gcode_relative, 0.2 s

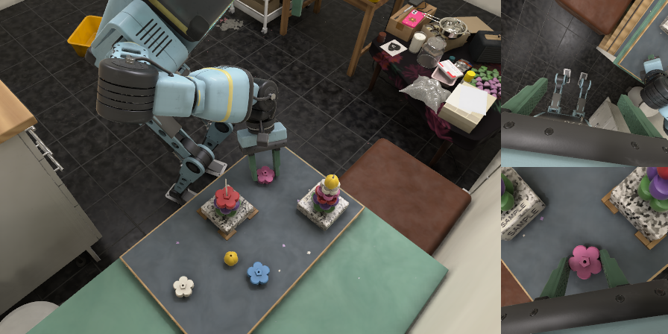R 477 -325 37, 30 -35 -89, -75 -66 0, 47. L 431 -35 345, 0 0 -100, 0 -100 0, 110. Base. Camera 648 -824 835, -22 52 -83, 90 42 2

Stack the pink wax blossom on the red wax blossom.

T1 G91 G1 X-0.1 Y0.0 Z6.8 A0.0 B0.0 C0.0 S37.4
